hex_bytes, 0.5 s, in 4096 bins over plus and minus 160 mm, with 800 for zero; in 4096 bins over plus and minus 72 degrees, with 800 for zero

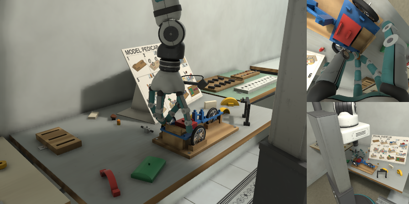R 35 300 747, -7 100 0, -90 -6 -43, 6, tips 0 -8 145, 89 -29 145, 7 10 146, -7 10 146, -89 -29 145. Base. Camera 388, 0 31 95, 100 0 0

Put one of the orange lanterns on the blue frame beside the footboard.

7FC7EF86F800800800CE58007F280E800800800800800800800800800800800800800800800
